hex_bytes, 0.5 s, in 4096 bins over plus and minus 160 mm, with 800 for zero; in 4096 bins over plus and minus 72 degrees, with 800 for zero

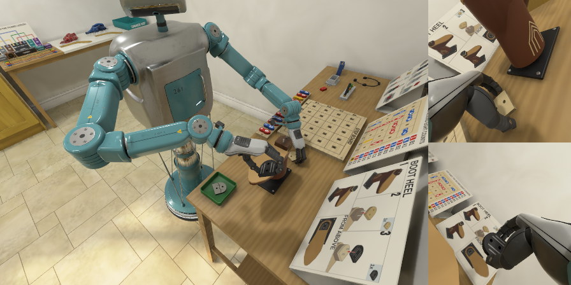R 126 453 352, 50 85 -18, 80 -53 -29, 46, tips 15 16 124, 21 77 126, 5 77 125. L 330 716 628, 0 100 0, -32 0 95, 68, tips 15 -5 124, 21 -88 125, 4 -88 125. Base. Camera 730, -4 70 72, 100 6 0

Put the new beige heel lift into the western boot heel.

800800800800800800AD38008008008008008008008008008008008008008008008FC7FF7668007FE8BA8038008BD800800800800
